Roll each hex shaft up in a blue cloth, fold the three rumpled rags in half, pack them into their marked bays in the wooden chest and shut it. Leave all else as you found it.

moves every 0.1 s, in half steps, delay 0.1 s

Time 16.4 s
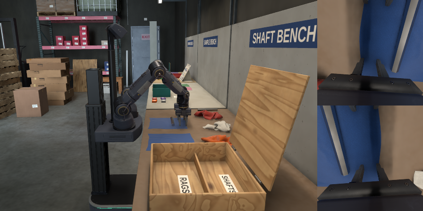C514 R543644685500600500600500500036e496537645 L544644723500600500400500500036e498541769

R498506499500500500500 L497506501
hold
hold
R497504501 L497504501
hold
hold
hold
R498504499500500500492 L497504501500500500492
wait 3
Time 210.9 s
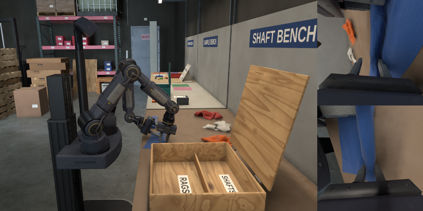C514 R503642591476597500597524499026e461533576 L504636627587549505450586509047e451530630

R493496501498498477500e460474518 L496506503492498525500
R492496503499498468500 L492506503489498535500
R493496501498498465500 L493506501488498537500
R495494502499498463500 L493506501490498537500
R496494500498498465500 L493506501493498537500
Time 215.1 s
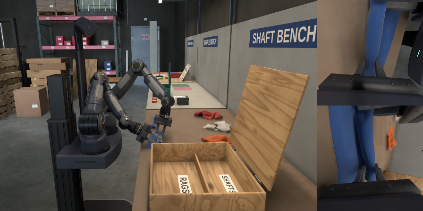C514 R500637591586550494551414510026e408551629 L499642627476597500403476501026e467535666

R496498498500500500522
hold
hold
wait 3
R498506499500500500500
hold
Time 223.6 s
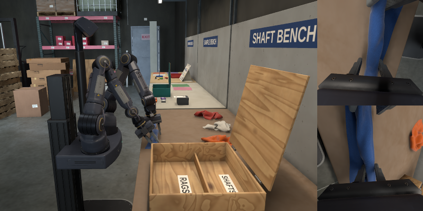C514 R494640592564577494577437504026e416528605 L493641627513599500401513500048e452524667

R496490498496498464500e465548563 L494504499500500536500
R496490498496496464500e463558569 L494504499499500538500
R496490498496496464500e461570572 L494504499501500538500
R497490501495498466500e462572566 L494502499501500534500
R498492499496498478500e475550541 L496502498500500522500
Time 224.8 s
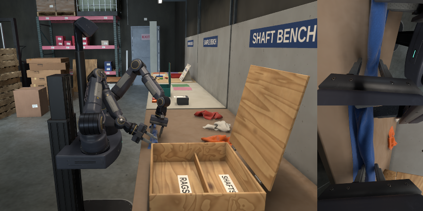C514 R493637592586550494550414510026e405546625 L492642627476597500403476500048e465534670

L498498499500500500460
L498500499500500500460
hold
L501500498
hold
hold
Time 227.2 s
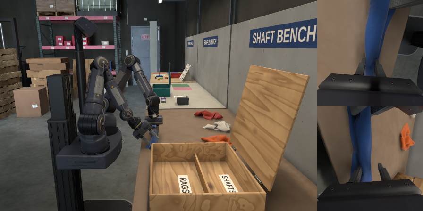C514 R493638592565576499576435500048e419524599 L492642627510600502400510500026e452524665

R494504499501500537500 L498494499503500463500
R496504500501500537500 L498492499501502462500
R496504500500500536500 L500492500503502463500
R496504500500500536500 L497492501503500463500
R496502500501500534500 L496492500504500466500
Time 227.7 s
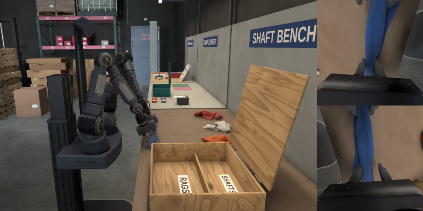C514 R492640592537593499593463500048e428520586 L492641627542591504409542502026e439519649

R496504500501500534500 L496492500504500466500
R494504499501500534500 L499492502503502463500
R496504500501500534500 L500490500503502463500
R495502502501500534500e547516497 L499490497503502463500
R493504501501500537500 L499488497503502463500
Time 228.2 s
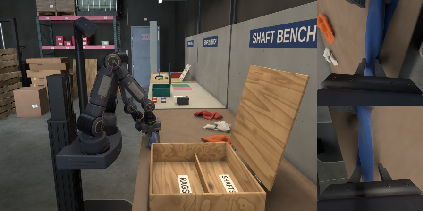C514 R491641592506600500600494500048e440522581 L491639627568573506427568505026e440521637

R494504499501500537500 L498488499503504463500
R496504500501500537500 L498490499505504464500
R496502500500500531500 L496490498504502471500e510542424
R496502500500502518500 L498492499502500483500e500524455
R497500501 Le499508484
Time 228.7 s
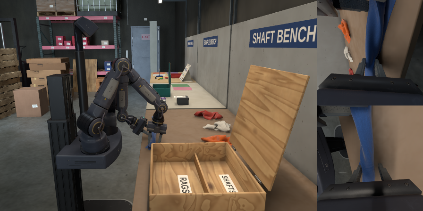C514 R490642592476597500597524500048e451528582 L491638627586551506449585510026e443530621

R499498502500500500500 L499498502499500497500
hold
R498500499
hold
L497498501497500505500
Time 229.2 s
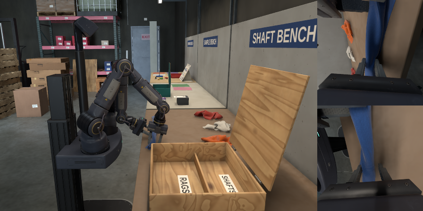C514 R490642592475597500597525500048e452528582 L491638627587550506450586510026e444530620

R500498500 L500500500497498514500
L502502501498498521500
R502500501 L503502499497498523500
L502502501495498522500
R503500499499500497500 L502502501495498522500
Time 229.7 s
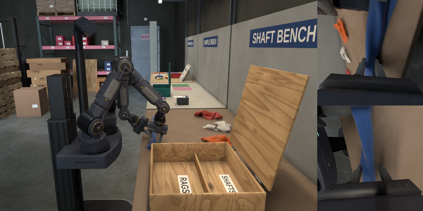C514 R490642592475597500597525500048e452528582 L492638627578563506437577508026e442523633

L503502499496498525500
R503498499 L503502499497498523500
R502498501501500498500 L501498498496498516500
R500500500 L499496497498498508500
hold
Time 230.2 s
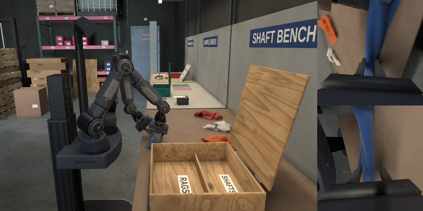C514 R491642592477597500597523499048e452528582 L493639627565576505424564504026e439520641

L498496499
hold
R498498499500500500460 L497498501498500499500
R498498499500500500460
R498498499500500500460
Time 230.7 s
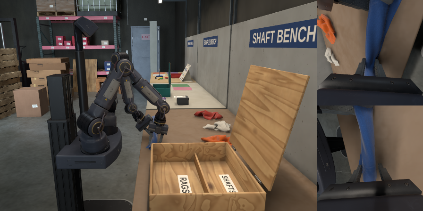C514 R491642592477597500597523500048e452528582 L493640627564577505423564504026e439520641

L498496499
R497500501500500500490
R497500501500500500490
R497498501500500500490 L500496500
R497498501500500500490
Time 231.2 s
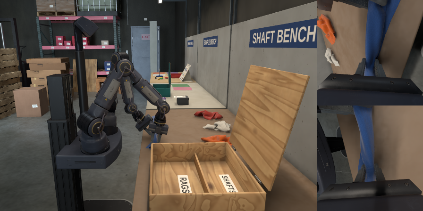C514 R491642592477597500597523499026e452528582 L493639627564577505423564505026e439520641

hold
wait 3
L498498499498498499524
hold
hold
hold
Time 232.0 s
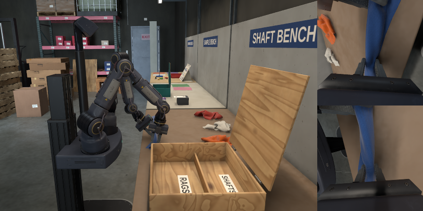C514 R491642592477597500597523499026e452528582 L493639627564576505424564504041e439520642

hold
R498498499501498498500 L491506500
hold
hold
L491506500502500505500e494502495
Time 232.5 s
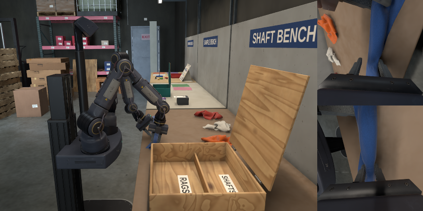C514 R491642592478597500597522499026e451528582 L494638627565576505424565504048e439520642

L490506502498500517500e486496506
L489506503493500528500
L488504501490500533500e486490527
R500500500 L494500499492500529500e500494536
L500498496494500529500
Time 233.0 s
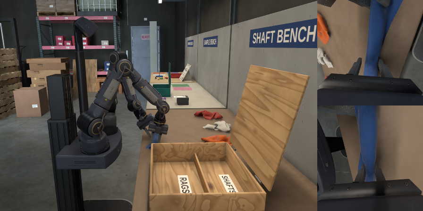C514 R491642592478597500597522499026e451528582 L492639627551586502414551501050e435518647

R500500500501500498500 L499498497497500532500
L496496500499502533500
R497500501499500497500 L493494501500502531500
R498500499499500497500 L494490499499502529500
L496486498499500524500
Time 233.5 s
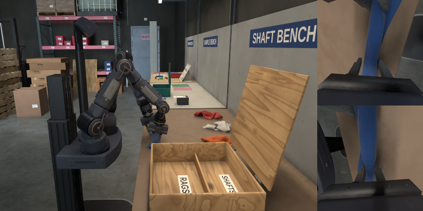C514 R491642592479598500598521500026e451527582 L492638627525597500403525500050e445520664

R500500500501500498500 L496480498501500521500
R500500500500500496500 L496476498501500521500
L498480499499500515500
hold
R497502501
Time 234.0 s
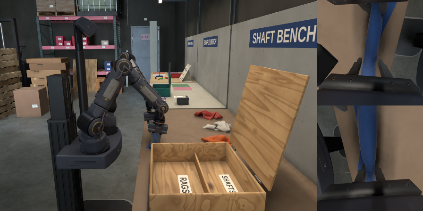C514 R491642592481598499598519500026e450527582 L492634627509600499400509500050e447522668

hold
hold
R498500499
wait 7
R498498499500500500526
hold
hold
hold
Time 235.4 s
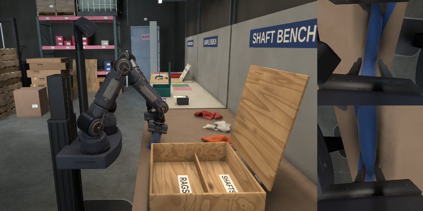C514 R491642592481598499598519500029e450527582 L492634627509600499400509500050e447522668

hold
hold
hold
hold
L498496499
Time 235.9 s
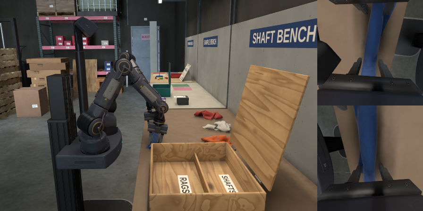C514 R491642592481598499598519500052e450527582 L492634627509600499400509500050e447522668

R500492500501500498500 L503488499501502503500
R500482500501500494500 L507478499
R500474500501500494500 L513474500500500504500
R500470500499502493500 L516472499500498504500
R504466500499512493500 L520472501500488504500
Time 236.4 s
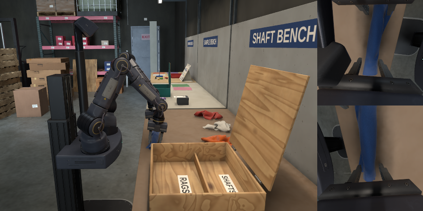C514 R492638592484599500599516500052e446524580 L494629627507600500400507500050e446522670

R507466499499524493500 L521472502500476504500
R513464496498532495500 L523472503499468502500
R522464493496536494500 L527472505499464502500
R530460490496538494500 L529470508499462502500
R535460489496536494500e493500510 L532472512499464502500
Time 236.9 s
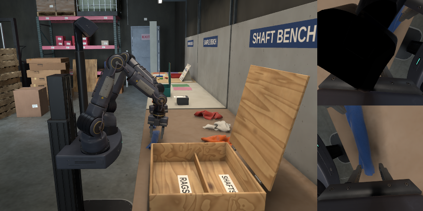C514 R495629591490600501596510475052e441522579 L501622628504600500403503476050e447522669

R543458486496536494500e496502512 L536470514499464502500
R547458483496536494500e503504511 L539470516499462502500
R553456480498536495500e510506507 L541472516499462502500
R557454480499536493500 L543472517499464502500
R563452478497538492500 L547470522499464502500
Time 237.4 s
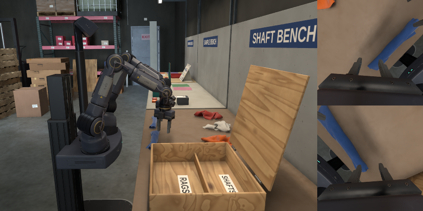C514 R508618587496600501583504445052e442523581 L511615632501600500417501445050e449523668

R563452478496536494500 L545472521499466502500
R541468485497522496500 L528482515499478502500
R517488493
hold
L498498499
